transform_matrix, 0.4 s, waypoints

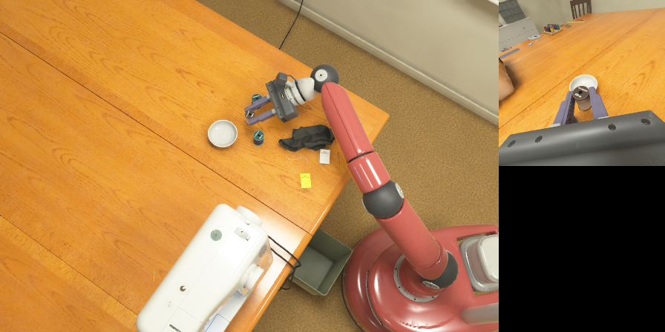R 529 -489 93, 90 12 -42, 13 -99 0, 27. Camera 666 105 1453, -7 -31 -95, -98 19 1
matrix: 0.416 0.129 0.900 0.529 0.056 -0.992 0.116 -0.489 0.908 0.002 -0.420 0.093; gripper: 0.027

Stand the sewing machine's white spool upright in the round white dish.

matrix: 0.424 0.120 0.898 0.585 0.052 -0.993 0.108 -0.480 0.904 0.001 -0.427 0.086; gripper: 0.012
